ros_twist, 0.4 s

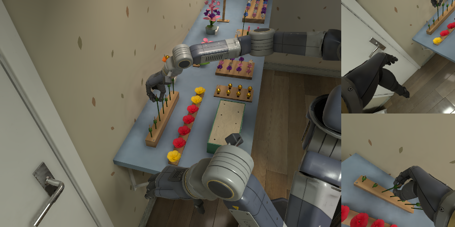R 692 25 169, 0 0 -100, 97 25 0, 8, tips 15 35 124, 24 59 126, 6 56 125, -10 41 64, -22 39 59. L 334 422 303, 0 0 -100, -100 0 0, 96, tips 15 12 123, 21 -106 124, 4 -106 125, -13 -107 122, -28 -104 102. Base. Camera 148 676 872, 43 -59 -69, -84 -54 -6

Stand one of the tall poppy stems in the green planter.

right_twist: {linear: {x: -0.138, y: -0.001, z: 0.076}, angular: {x: 0.00, y: 0.00, z: 0.00}}
right_gripper: {position: 0.005}
right_thumb: {thumb_x: 0.000, thumb_y: 0.000, thumb_z: 0.000}
right_index: {index_x: 0.000, index_y: 0.000, index_z: 0.000}
right_middle: {middle_x: 0.000, middle_y: 0.000, middle_z: 0.000}
right_ring: {ring_x: 0.000, ring_y: 0.000, ring_z: 0.000}
right_little: {little_x: 0.000, little_y: 0.000, little_z: 0.000}
left_twist: {linear: {x: 0.000, y: 0.000, z: 0.000}, angular: {x: 0.00, y: 0.00, z: 0.00}}
left_gripper: {position: 0.096}
left_thumb: {thumb_x: 0.000, thumb_y: 0.000, thumb_z: 0.000}
left_index: {index_x: 0.000, index_y: 0.000, index_z: 0.000}
left_middle: {middle_x: 0.000, middle_y: 0.000, middle_z: 0.000}
left_ring: {ring_x: 0.000, ring_y: 0.000, ring_z: 0.000}
left_little: {little_x: 0.000, little_y: 0.000, little_z: 0.000}
cmd_vel: {linear: {x: 0.000, y: 0.000}, angular: {z: 0.000}}
